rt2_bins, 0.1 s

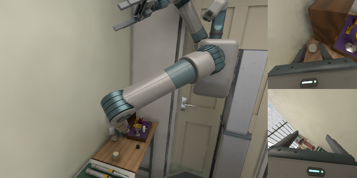R 450 354 776, 49 76 -42, 59 -65 -48, 128. L 593 179 43, 52 -49 -71, -68 -73 0, 55. Camera 83 956 661, 41 -87 -28, -90 -43 3

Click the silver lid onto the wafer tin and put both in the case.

0 128 128 128 128 128 128 0 129 127 125 128 128 128 145
